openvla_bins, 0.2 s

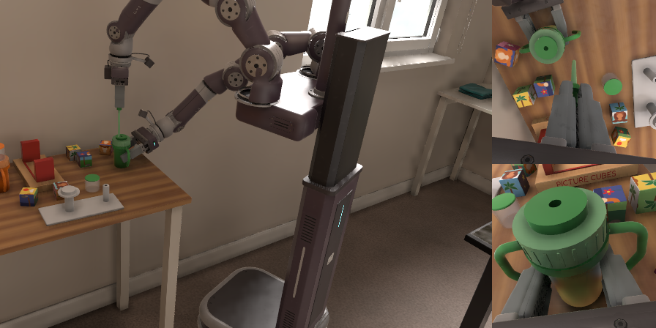R -425 -33 1652, -77 53 -36, -61 -43 67, 47. L -396 -192 1520, -13 89 44, 21 45 -87, 6. Base. Camera 804, 12 -89 -45

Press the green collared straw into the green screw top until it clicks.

128 128 128 128 128 128 104 126 119 152 131 109 117 0 128 128 128
